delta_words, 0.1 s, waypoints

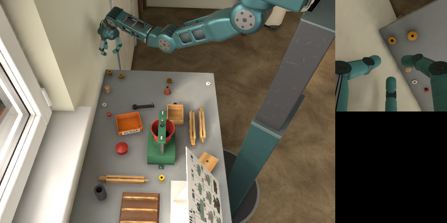R -269 869 1089, -14 99 1, 54 8 -84, 38, tips 0 -27 152, 23 14 153, -24 14 152. Base. Camera 1042, 2 78 63, 100 -3 0

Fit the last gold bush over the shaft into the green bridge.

R down 42 tipaway 0 open 1t500500500i500500500m499500500 B500500500
